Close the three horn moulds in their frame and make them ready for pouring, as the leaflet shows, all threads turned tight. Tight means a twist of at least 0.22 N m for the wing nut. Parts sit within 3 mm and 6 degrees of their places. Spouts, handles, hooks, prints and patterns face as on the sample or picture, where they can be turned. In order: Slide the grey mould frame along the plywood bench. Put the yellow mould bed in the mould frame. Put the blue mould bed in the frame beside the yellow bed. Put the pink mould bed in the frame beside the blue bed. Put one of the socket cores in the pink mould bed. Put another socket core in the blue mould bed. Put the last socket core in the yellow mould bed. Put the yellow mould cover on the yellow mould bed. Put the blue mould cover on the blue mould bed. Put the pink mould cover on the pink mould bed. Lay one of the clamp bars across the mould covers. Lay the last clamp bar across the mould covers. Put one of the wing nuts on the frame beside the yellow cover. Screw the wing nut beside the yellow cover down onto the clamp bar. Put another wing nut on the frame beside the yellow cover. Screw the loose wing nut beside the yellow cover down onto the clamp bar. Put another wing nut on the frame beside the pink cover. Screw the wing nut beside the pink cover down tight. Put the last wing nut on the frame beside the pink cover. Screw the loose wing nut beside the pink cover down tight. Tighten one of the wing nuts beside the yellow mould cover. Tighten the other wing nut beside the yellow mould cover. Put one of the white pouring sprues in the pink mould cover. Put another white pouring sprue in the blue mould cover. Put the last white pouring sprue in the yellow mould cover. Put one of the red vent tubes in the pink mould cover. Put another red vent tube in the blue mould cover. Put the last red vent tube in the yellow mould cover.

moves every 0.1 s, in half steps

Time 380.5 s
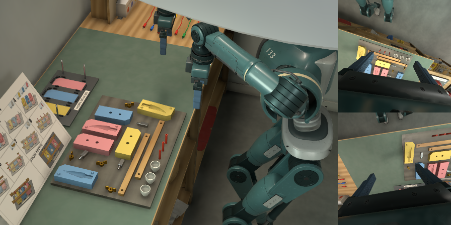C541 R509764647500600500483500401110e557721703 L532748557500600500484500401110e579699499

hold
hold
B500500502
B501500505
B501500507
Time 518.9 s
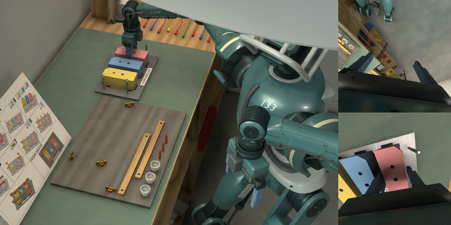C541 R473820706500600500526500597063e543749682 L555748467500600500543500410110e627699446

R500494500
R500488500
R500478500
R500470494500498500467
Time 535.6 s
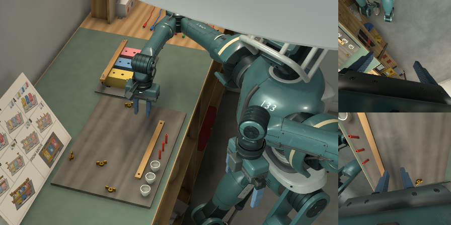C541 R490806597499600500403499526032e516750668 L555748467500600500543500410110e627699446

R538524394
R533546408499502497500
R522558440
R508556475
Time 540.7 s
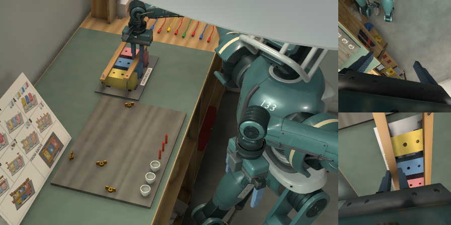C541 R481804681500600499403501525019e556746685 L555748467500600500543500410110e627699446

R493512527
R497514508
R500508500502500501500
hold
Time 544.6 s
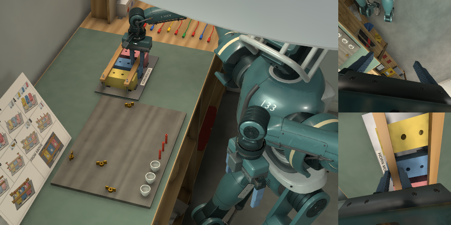C541 R480815684500600500403500524027e554746685 L555748467500600500543500410110e627699446

R500494500
R500488500
R500476500
R497466495500500500521e504508501
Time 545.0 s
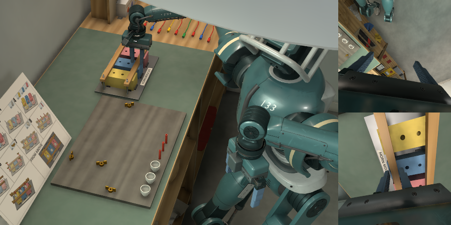C541 R480811684500600500403500524027e555746685 L555748467500600500543500410110e627699446

R496462463
R493464426
R491478400
R490494385500502500500
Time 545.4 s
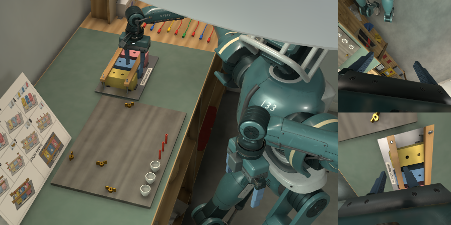C541 R478805667500600501403500525048e553746684 L555748467500600500543500410110e627699446

R490502379
R490502379498502499500
R490502379
R490502380498502499500
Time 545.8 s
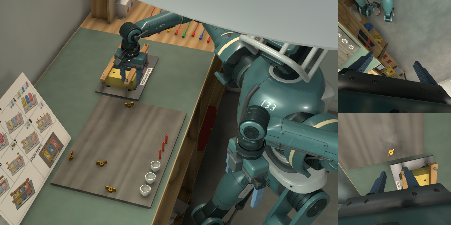C541 R476805640500600500403500526048e541747682 L555748467500600500543500410110e627699446

R488502378
R490502380500502500500
R490504379500502500500
R490502380498504499500
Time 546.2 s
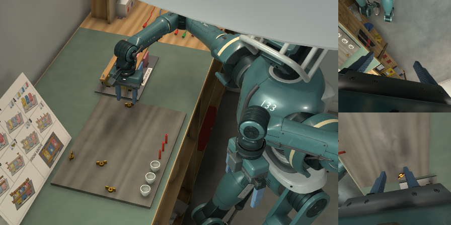C541 R474806613500600500404500528048e524750673 L555748467500600500543500410110e627699446

R488502378e414504435
R490502379500502500500
R490500379
R490504380500502500500
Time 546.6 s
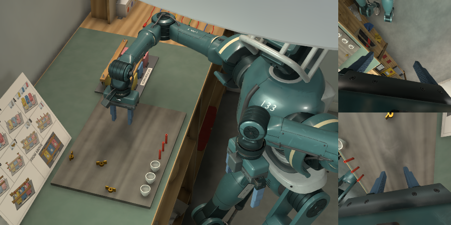C541 R472806586500600501404500529048e505751657 L555748467500600500543500410110e627699446

R490504380
R490502380497502501500
R490502379497502501500
R490502379500502500500
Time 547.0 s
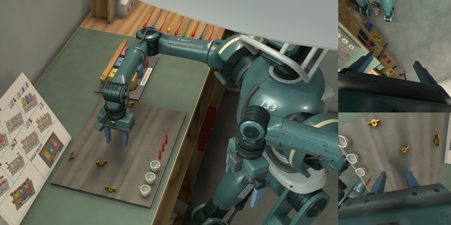C541 R469807560501600500405501531048e493753635 L555748467500600500543500410110e627699446

R490502380500502500500e471496387
R489506382499502502500
R490518387
R491534400
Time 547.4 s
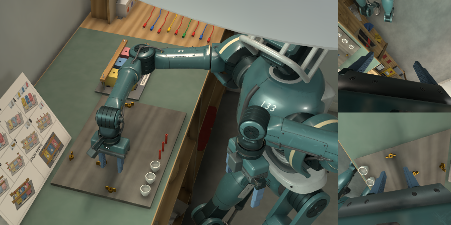C541 R467810534501600501405500532048e488753609 L555748467500600500543500410110e627699446

R493546439
R497548478
R498536499
R499520504
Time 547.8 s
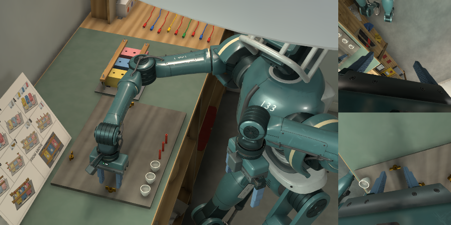C541 R467818529500600500405500532048e489758600 L555748467500600500543500410110e627699446

R499510502
hold
hold
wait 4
R500506500
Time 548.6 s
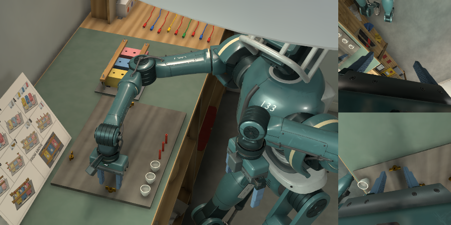C541 R467819529500600500405500532048e489758601 L555748467500600500543500410110e627699446

R500516500500498500500
R500526500
R498530499
R499524502
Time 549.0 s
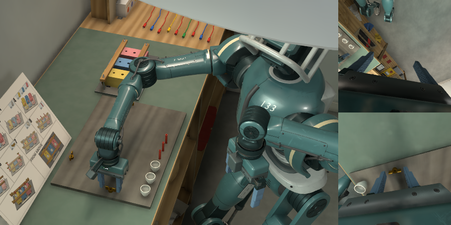C541 R466824529500600500405500531048e489761600 L555748467500600500543500410110e627699446

R499514502
R500506500
hold
hold
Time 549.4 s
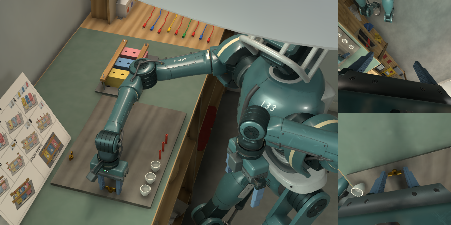C541 R466826529500600500405500531048e489762600 L555748467500600500543500410110e627699446

R500498500500498500460
R500498500500498500460
R500500500500500500460
R500500500500502500464
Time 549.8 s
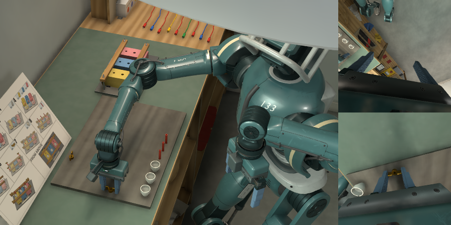C541 R466826529500600500405500530035e489762600 L555748467500600500543500410110e627699446

hold
hold
R500496500
R499488502
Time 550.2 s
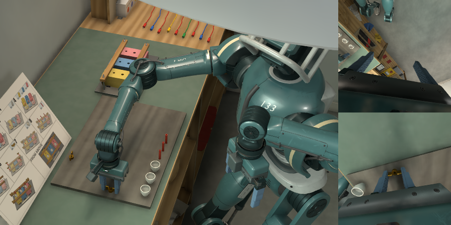C541 R466825529500600500405500531034e489761600 L555748467500600500543500410110e627699446

R497476516
R494468538
R490470573500498500500
R486474603
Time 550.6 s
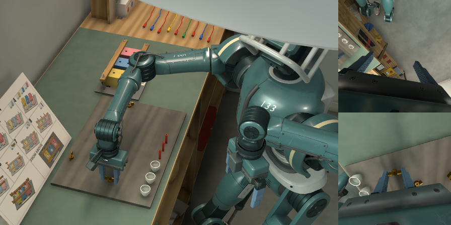C541 R465820538500600500405500530034e489758609 L555748467500600500543500410110e627699446

R483478619
R484482621501498498500
R485486619
R483484619
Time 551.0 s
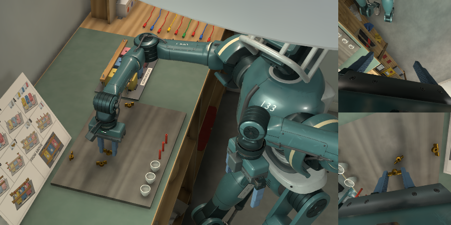C541 R462815564500600500404500529034e492756633 L555748467500600500543500410110e627699446

R483484619500498500500
R483484619
R483484621
R483484619501498498500
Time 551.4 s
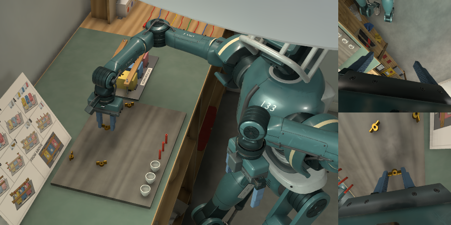C541 R458812591500600499404500528034e502754652 L555748467500600500543500410110e627699446

R483486619e547482562
R483484619502498501500
R483484619
R483484619500498500500
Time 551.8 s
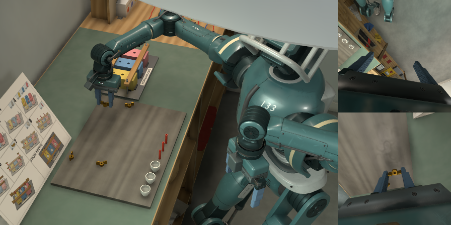C541 R454808617500600500404500527034e513751665 L555748467500600500543500410110e627699446

R483484619
R483484619
R483486619502498501500
R484488615
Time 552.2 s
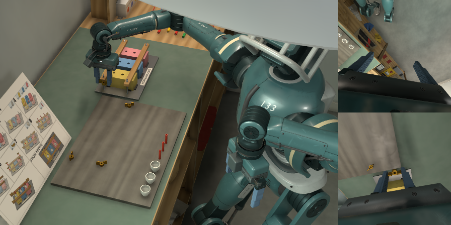C541 R451805644500600499403500526034e521750671 L555748467500600500543500410110e627699446

R488498591
R492506567
R495512534
R497512509
